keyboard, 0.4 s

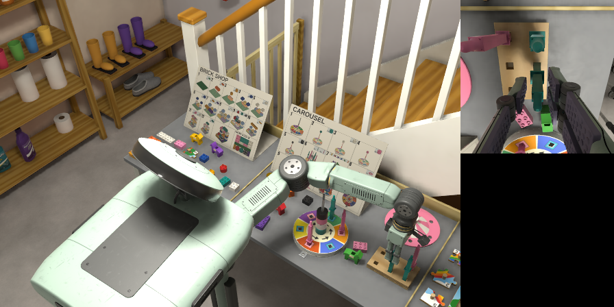R 452 1330 939, 0 100 0, -65 0 -76, 26. Base. Camera 1448, -4 67 74, 100 6 0

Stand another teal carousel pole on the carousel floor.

> f5 x4
